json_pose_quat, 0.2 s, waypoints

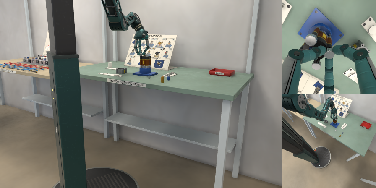R 453 306 1000, 0 0 -100, -69 72 0, 17, tips 0 -16 152, 15 9 152, -14 8 151. Base. Camera -300 -1184 1166, 43 86 -26, 89 -45 0
{"arm": {"position": [0.453, 0.306, 1.000], "rotation": [0.001, 0.372, -0.928, 0.000], "gripper": 0.017, "thumb": [0.000, -0.016, 0.152], "index": [0.015, 0.009, 0.152], "middle": [-0.014, 0.008, 0.151]}, "base": [0.000, 0.000, 0.000]}

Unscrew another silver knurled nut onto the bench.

{"arm": {"position": [0.454, 0.306, 1.001], "rotation": [0.001, 0.603, -0.798, 0.000], "gripper": 0.002, "thumb": [0.000, -0.009, 0.148], "index": [0.004, 0.003, 0.146], "middle": [-0.005, 0.003, 0.146]}}
